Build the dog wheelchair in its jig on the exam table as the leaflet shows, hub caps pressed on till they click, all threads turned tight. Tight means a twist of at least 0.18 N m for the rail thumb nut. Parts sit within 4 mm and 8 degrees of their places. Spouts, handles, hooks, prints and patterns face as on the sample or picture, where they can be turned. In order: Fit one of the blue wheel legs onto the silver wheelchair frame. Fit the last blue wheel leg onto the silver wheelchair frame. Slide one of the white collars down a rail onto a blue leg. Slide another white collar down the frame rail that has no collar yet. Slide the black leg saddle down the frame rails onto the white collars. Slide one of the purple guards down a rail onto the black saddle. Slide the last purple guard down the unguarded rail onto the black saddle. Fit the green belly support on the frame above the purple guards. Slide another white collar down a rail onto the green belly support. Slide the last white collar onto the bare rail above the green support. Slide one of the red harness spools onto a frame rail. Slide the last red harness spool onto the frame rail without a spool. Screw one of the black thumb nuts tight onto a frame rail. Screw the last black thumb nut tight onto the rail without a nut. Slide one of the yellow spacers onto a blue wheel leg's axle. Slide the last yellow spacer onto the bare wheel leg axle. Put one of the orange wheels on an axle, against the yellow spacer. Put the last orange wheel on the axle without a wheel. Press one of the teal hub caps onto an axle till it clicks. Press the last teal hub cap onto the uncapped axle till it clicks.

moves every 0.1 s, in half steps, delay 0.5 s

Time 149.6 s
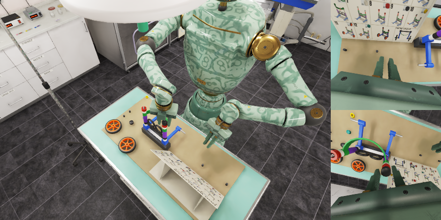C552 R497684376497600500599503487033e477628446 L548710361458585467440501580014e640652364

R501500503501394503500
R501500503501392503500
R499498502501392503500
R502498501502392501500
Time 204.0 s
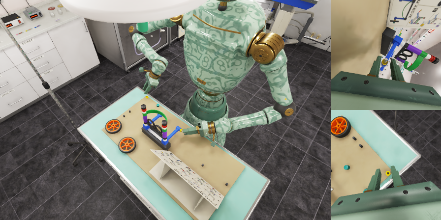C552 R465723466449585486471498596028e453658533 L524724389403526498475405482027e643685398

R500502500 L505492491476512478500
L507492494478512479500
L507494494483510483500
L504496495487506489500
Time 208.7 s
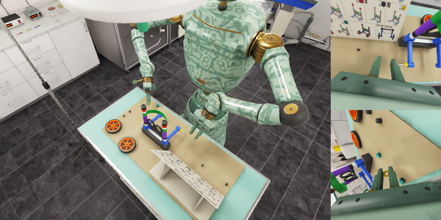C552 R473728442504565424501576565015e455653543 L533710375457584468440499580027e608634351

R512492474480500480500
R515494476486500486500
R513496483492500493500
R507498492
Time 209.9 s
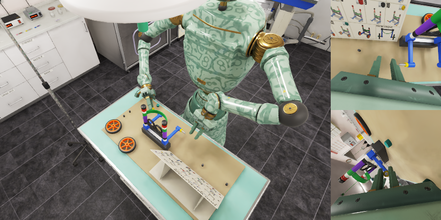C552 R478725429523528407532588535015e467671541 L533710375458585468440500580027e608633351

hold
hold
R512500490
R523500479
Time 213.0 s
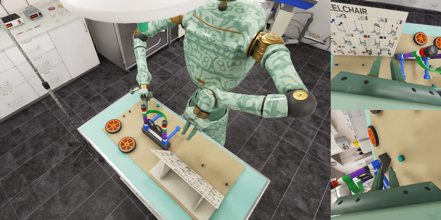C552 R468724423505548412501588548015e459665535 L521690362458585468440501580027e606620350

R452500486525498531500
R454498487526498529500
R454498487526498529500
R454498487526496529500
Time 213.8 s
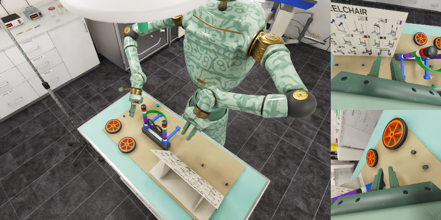C552 R447725417477569431463559571015e448652517 L521690362458585468440501580027e606620350

R457498490530496524500
R463498491527496520500
R469502493522496515500
R477516494515496510500
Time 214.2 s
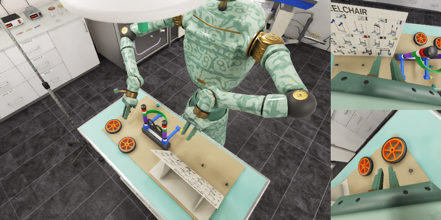C552 R437724415465575444450535579015e446647507 L521690362458585468440501580027e606620350

R486530497510498508500
R494524500505500504500
R499512502
L502498501
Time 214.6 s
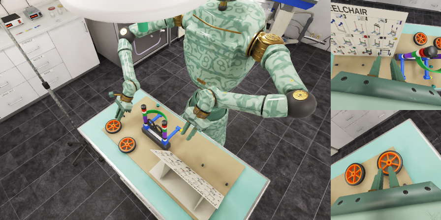C552 R427724412453578459443509582015e446644497 L521690362458585468440501580027e606620350

R500500500500500500500
hold
hold
R502512501
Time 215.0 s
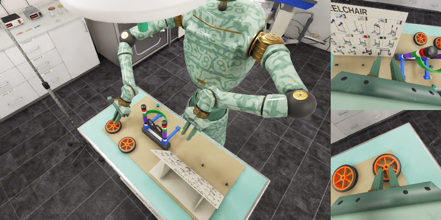C552 R424728411450579465441498581015e448645491 L521690362458585468440501580027e606620350

R503524499
R503528499
R502524501
R499516502
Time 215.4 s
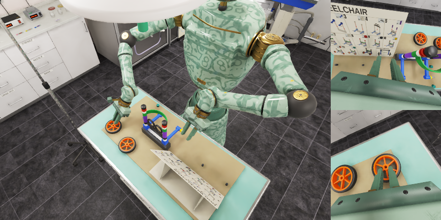C552 R424729411450579465441498581015e448646491 L521690362458585468440501580027e606620350

R502508501
hold
hold
R499500502500500500485
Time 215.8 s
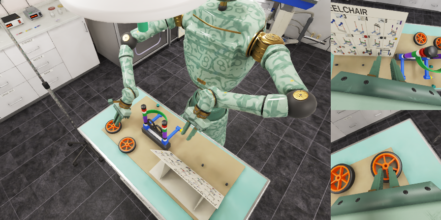C552 R424733411450579465441498581015e449648490 L521690362458585468440501580027e606620350

hold
hold
hold
hold
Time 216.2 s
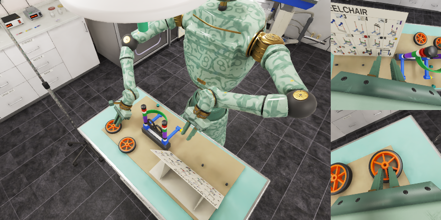C552 R424735411450579465441498581015e450650489 L521690362458585468440501580027e606620350

hold
R502478501
R506458502
R517452506498502493500
R531456514496506488500
R556458523495510479500
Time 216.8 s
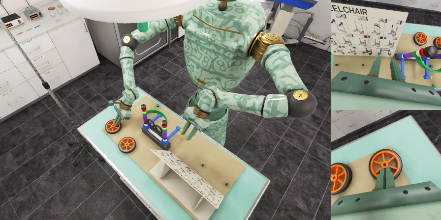C552 R424735411450579465441498581003e450650489 L521690362458585468440501580027e606620350

R576458530495514473500
R590458533495518468500
R593458532494518466500
R593458530494518466500
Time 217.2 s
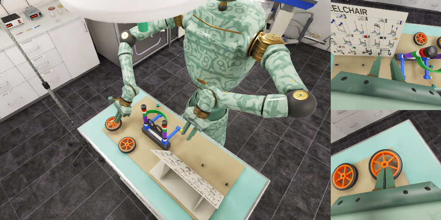C552 R426728412452580465442501582003e448646492 L521690362458585468440501580027e606620350

R596458529494518464500
R595460525494518464500
R597462519494518464500
R598464513494518464500
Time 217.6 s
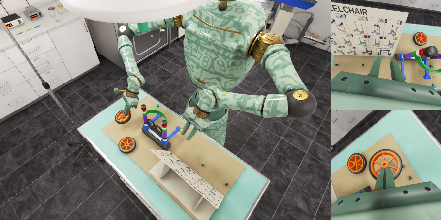C552 R442719419465587466453515587003e445641500 L521690362458585468440501580027e606620350

R599466504494518464500
R598470496494518464500
R600472488494518464500
R601474480494518466500
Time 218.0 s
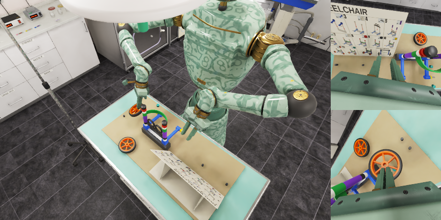C552 R462711424483592465471529591003e443638506 L521690362458585468440501580027e606620350

R600478471494518466500
R600482460494516466500
R600484454494516464500
R603488446496518464500
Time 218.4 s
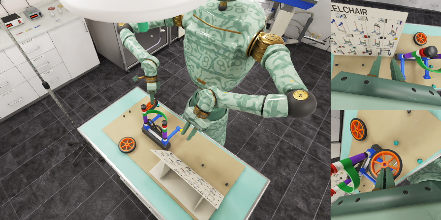C552 R483704424501592462492538592003e443638505 L521690362458585468440501580027e606620350

R599494439495518466500
R595502433494518466500
R587510432494518466500
R570520432495518468500
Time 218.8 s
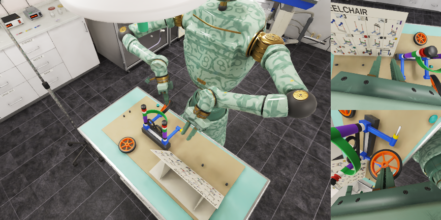C552 R504700417519588456515541590003e446642496 L521690362458585468440501580027e606620350

R554532435495518468500
R533546440496518471500
R511556448495518473500
R487564459494516475500
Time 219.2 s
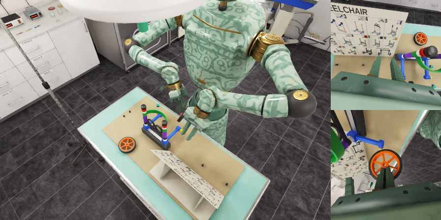C552 R525699403534580450537537585003e453652483 L521690362458585468440501580027e606620350

R471566470496514477500
R464554487497510484500
R466536500499506491500
R475518506499504497500
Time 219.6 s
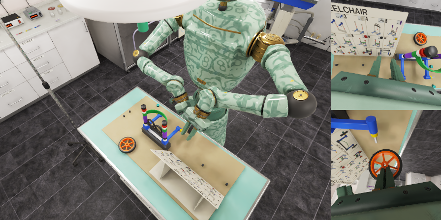C552 R535707390544570443555529578003e464664477 L521690362458585468440501580027e606620350

R487506506
hold
hold
R499500502
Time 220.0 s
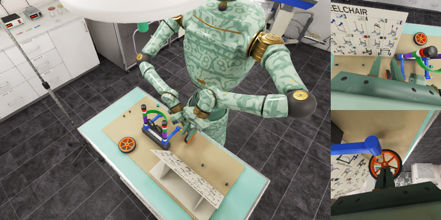C552 R531719385549561438565521573003e468671480 L521690362458585468440501580027e606620350

hold
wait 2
R496498505
R492498510
R488498515
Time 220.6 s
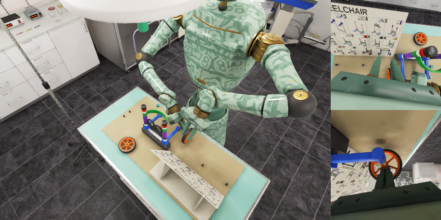C552 R528721386549561437566521572003e467671482 L521690362458585468440501580027e606620350

R486498516
R490498511
hold
hold
R493500506
